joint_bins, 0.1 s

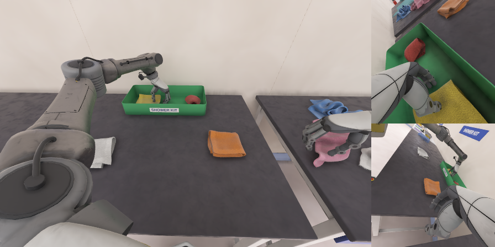R joints 82 75 -68 114 123 -59 -37, 568 -199 147, 1 0 -100, 3 100 0, 40, tips 14 23 134, 25 79 135, 6 79 135, -11 80 131. L joints 73 68 -75 60 115 -74 -61, 691 531 28, -13 25 -96, -43 86 29, 44, tips 14 -21 134, 25 -80 135, 6 -82 135, -12 -76 131. Torso joints 587. Base. Head 29 41. Camera 130 41 493, 66 36 -66, 48 -88 0

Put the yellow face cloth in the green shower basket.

128 128 128 128 128 128 128 98 128 128 128 128 128 128 128 128 128 128 128 128 128 128 128 130 128 128 129 115 128 124 129 128 128 128 128 129 128 128 128 128 128 128 128 128 128 128
